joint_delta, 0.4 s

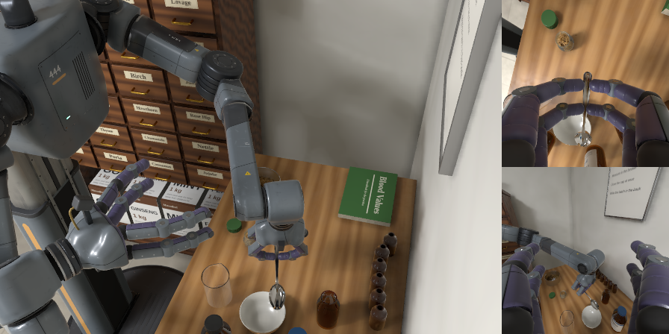R joints 0 22 36 117 -74 87 -144, 511 -285 511, 50 86 -7, 87 -50 5, 151, tips 22 -87 176, 22 87 176, -22 87 176, -22 -87 176. L joints 67 3 -84 69 70 -102 -96, 620 -61 123, -16 23 -96, 94 33 -8, 6, tips 22 14 155, 22 -11 156, -22 -10 156, -22 11 155. Torso joints 856. Camera 848 -765 1094, -27 68 -68, 95 31 -6

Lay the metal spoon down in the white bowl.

L511455464465484501384494t500498498i500504498m500504497r500498499
